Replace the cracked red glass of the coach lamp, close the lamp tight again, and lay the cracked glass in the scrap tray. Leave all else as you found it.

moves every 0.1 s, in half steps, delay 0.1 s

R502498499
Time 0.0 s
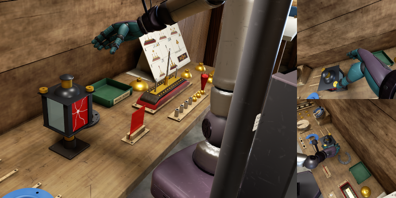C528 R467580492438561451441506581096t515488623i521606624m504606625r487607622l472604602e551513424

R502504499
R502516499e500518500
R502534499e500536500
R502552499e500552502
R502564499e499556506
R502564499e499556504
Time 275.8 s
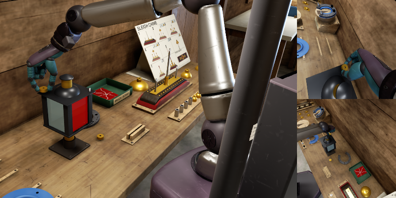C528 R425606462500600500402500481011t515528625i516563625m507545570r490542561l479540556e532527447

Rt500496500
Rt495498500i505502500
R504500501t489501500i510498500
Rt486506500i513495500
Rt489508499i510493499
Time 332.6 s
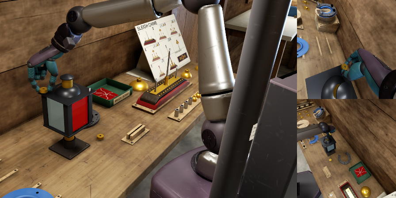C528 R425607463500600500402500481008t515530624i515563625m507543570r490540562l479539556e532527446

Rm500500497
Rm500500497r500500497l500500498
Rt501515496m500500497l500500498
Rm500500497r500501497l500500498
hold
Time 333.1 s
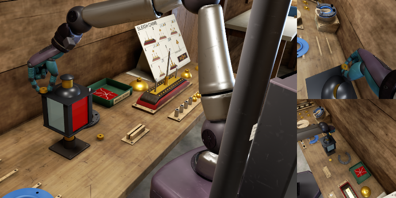C528 R425607463500600500402500481008t515530624i515563625m507544566r491540559l479540553e532527446

R504498501500502500500t501516495i503483494m500500497r499501498l500501498
hold
R504498501500514500500
R504498501500528500500m499502499r500501499l500501499
R504498499500540500500
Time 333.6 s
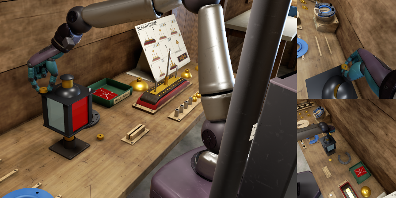C528 R425607463500600500401500487008t515530624i516563625m507544563r490542556l478541551e532526444

R504500499500546500500
R504498499500548500500
R504498501500550500500
R504498501500550500500t505516495r500501500
R504498501500550500500
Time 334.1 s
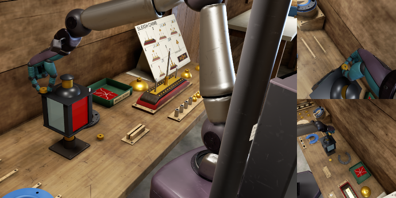C528 R425607463500600499402501520009t512530624i516563625m506545562r490542556l478542551e531523434

R504498501501540502500
R504498501501526502500
hold
Rt507517495
hold
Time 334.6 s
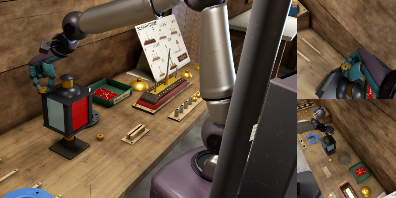C528 R426607463499600500407499538009t513530624i516562625m506545562r490543556l478542551e530522429

hold
Rt504512497i501489497
Rt501503499i500497499
Rt500499500i500501500
Rt500497500i500503500
Rt500495500i500505500
Rt501493500i500507500m500499505r500499502l500499501
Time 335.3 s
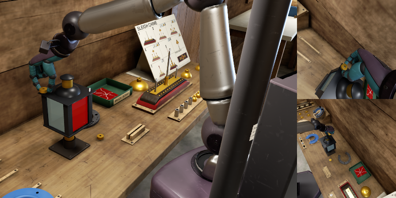C528 R426607463499600500407500538014t513527624i516566625m506545562r490543556l478542551e530522429

Rt501495500i499505500m500498507r500498506l500498505
R502498499t501498500m500498507r500499504l500499504
Rt501500500m500500506r500499503l501499506
Rm500500502r500498504
Rm500500502l501499504
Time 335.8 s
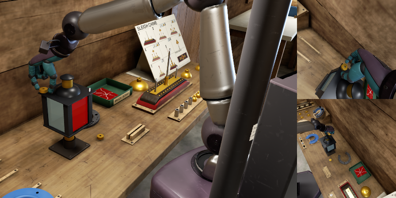C528 R426607463499600500407500538020t515522624i515571625m506544571r490540562l479539557e530522429

Rm500500502l500500502
Rr500500502
Rm500500502r500501501
Rr500501501
R502498499500496500500
R502498499500490500500
R502500499500470500500
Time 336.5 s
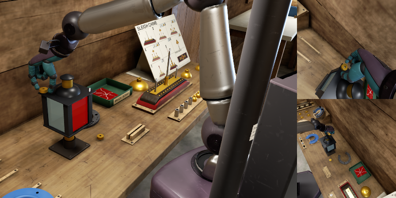C528 R426607463500600500407500537020t515522624i515571625m506543574r490540566l479539559e530522429

R502500500500446498500
R502500500500424500500
R502496500500414502500
R502494500500426502500
R502494500499452504500
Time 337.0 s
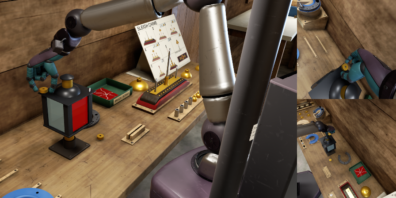C528 R425607463501600500400501496020t515522624i515571625m506543574r490540566l479539559e532525443

hold
hold
hold
hold
Rt500504500i500495500
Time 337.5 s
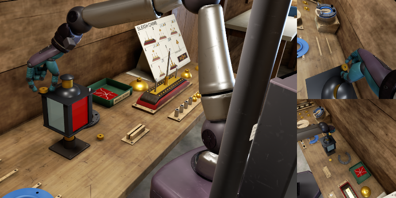C528 R425607463499600500402499481020t515522624i515571625m506543574r490540566l479539559e532526446

hold
Rt500504500i500495500
Rt500503500i500495500
R504500501500500498500t500503500i500495500
Rt500504500i500494500
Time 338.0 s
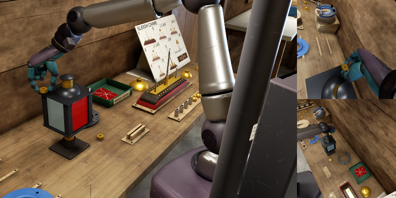C528 R425607463500600500402500481011t515527624i515565626m506543574r490540566l479539559e532527446

Rt500502500i500496499
Rt500508498i501490497m500500498r500500498l500500498
Rt501514496i502485495m500500497r500500497
Rt501515496i502484495m500500497l501500497
Rt502515496i503483495m500500497r500500497
Rm500500497r500500497l501501498
Rt501513496i502485495m500500497l501501498
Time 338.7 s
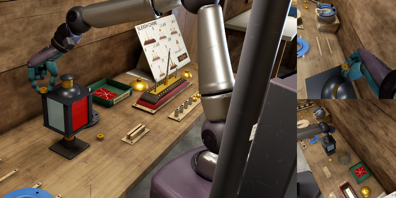C528 R425607463500600500402500481009t515529624i515563626m506543570r491540561l479540556e532527446

Rt502515496i503483494m500500497r500500497l500500498
Rm500500497l500500498
Rm500500497r500501497l500500498
Rm500500497l500501498
R504498499500502500500t502516495i502482494r499501498
R504498499500504500500m500501498r499501499l500501499
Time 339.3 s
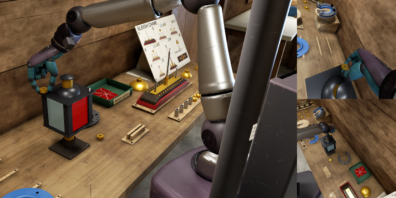C528 R425607463500600500402500481009t515529624i516563626m506544565r491541557l479541552e532527446

R504498499500514502500l500501499
R504498499500528500500m500501499r500502499
R502498499500540500500
R503498497500546500500
R503498497500548500500
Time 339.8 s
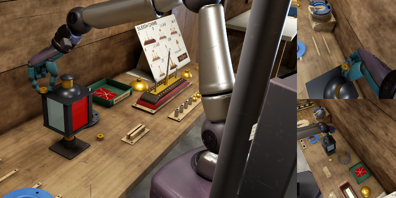C528 R425607463500600500400500496009t513530624i516563626m506545563r490543556l478542551e532524440

R502498499500550500500
R502498499500550500500t506516496
R502498499500550502500
R502498499501542502500
Rt508516495
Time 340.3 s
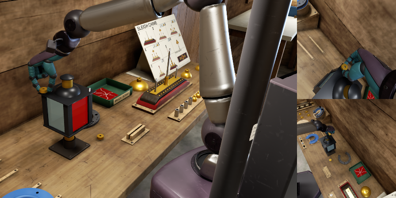C528 R425607463500600499405501530009t512530624i516562626m506545563r490543556l478542551e530522430

hold
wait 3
Rt506512497i501488496
Rt502503499i500497499
Rt500499500i500501500
Rt500497500i500503500
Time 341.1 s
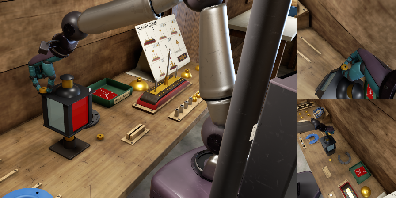C528 R425607463500600500407500537011t512528624i516564626m506545563r490543556l478542551e530522429

Rt500495500i500506500m500500501
Rt502492500i500509499m500499505r500499502l500500503
Rt502496501i499506500m500500506r500498506l500499504
Rt502499500m500500506r500499504l501497504
Rt501501500m500500506r500497504l501498504
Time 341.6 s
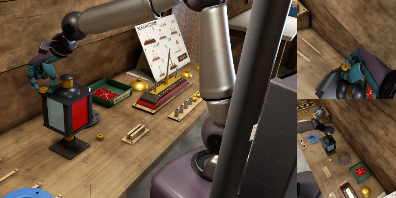C528 R425607463500600500407500538021t514522624i516572626m506544569r490541560l478540555e530522429

Rm500499505r500498503l500500503
Rr500499503l500500503
Rr500500502
Rm500500501r500500502
Rl500500501
Rt501498500i500501500r500501501
R504484499r500501501
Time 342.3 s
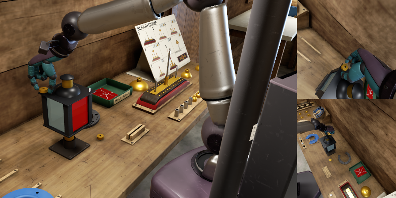C528 R425607463500600500407500538021t515522624i515572626m506543574r490540565l478539559e530522429

R504464499t500498500
R506434501500502500500
R508408502500504500500
R522392510500506500500
R545390519500508500500
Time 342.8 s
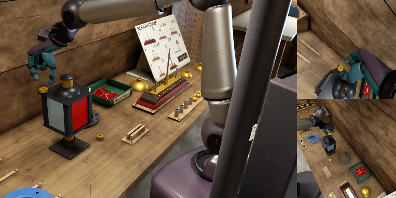C528 R426594463500600500408500539023t515520624i515573626m506543574r490540566l478539560e534520426

R574416535500510500500
R600456545500510500500
R613500553500510500500
R617536553498508500500
R611560552500508500500
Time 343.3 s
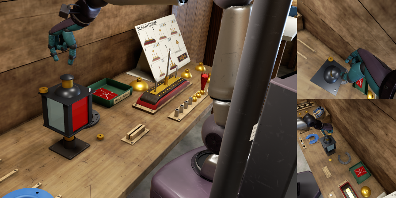C528 R446588473500600500411500546023t515520624i515573626m506543574r490540566l478539560e546517420

R603578548500508500500
R592592543500508500500
R581604539500508500500
R567616531500506500500
R552624523500508500500
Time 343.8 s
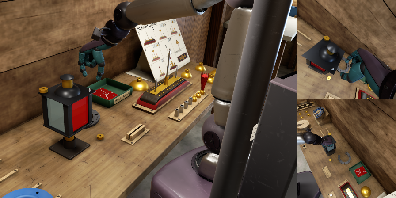C528 R463608481499600500413500550023t515520624i515573626m506543574r490540566l478539560e549517418

R535632515
R523636508500508498500
R514638503
R506638499500506500500
R504630499500506500500
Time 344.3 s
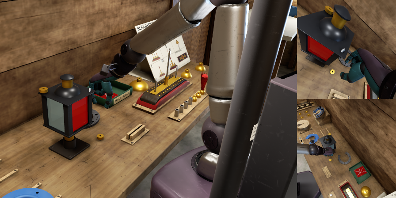C528 R466633483500600500415500553023t515520624i515573626m506543574r490540566l478539560e541520431

R504618499500506500500
R502596499502506500500
R502572499
R502546499
hold
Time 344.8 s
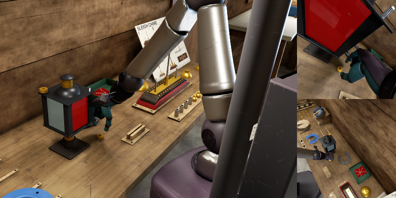C528 R466652483500600500417500556023t515520624i515573626m506543574r490540566l478539560e534526447

hold
hold
hold
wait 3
R502516500
R502532500
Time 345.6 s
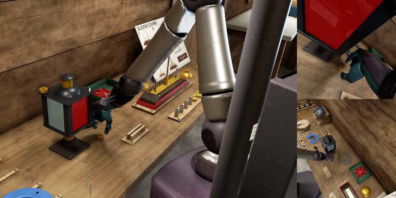C528 R466653483500600500417500556023t515520624i515573626m506543574r490540566l478539560e533527449

R502542500
R500540500
R500526500
hold
hold
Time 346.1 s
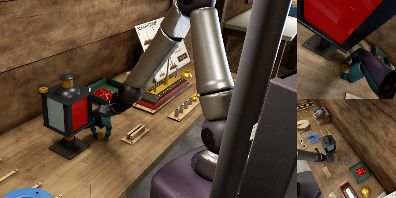C528 R466660483500600500417500556023t515520624i515573626m506543574r490540566l478539560e531531455

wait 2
Rt500505500i499494500
hold
Ri500494499
Rt500504500i501493499
hold
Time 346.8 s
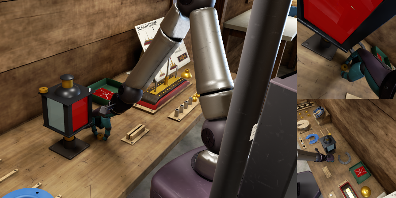C528 R466660483500600500417500556015t515525624i515567625m506543574r490540566l478539560e531531455

Rt500503500i500496500
Rt500499500i500501500
Rt500504499i500497499m500500499
Rt501509498i501492498m500500497r500500497l501500498
Rt501512497i501489497
Rm500500497r500500497l501500497
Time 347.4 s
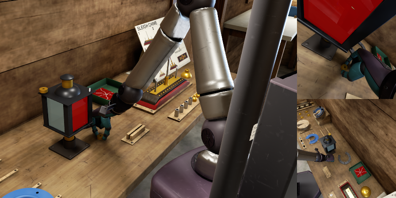C528 R466660483500600500417500556009t515528624i515562625m507543572r490540564l479539558e531531455

Rt501512497i502489497m500500497r500500497
Rm500500497r500500497l501500498
Rm500500497r500500497l500500498
Rm500500497r500500497l500500498
hold
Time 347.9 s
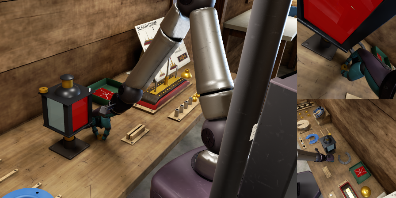C528 R466660483500600500417500556009t515529624i516562625m507544567r491540559l479540554e531531455

R502496499m500500497r500501498l500501498
R502476499
R502450499
R502414499m500501498r499501499l500501498
R502388499
